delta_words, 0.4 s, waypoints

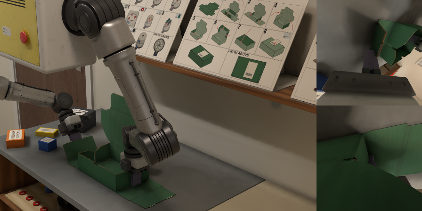R -76 840 1558, 1 100 0, 67 0 -74, 3. L -312 806 1805, 39 81 -43, 55 -58 -60, 0. Base. Camera 855, 0 34 94, 100 -1 0

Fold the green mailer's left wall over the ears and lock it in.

R left 1 down 7 near 2 tipaway 0 close 3 L right 15 up 3 near 19 tipaway 1 ccw 1 tipright 1 open 14 B500500500
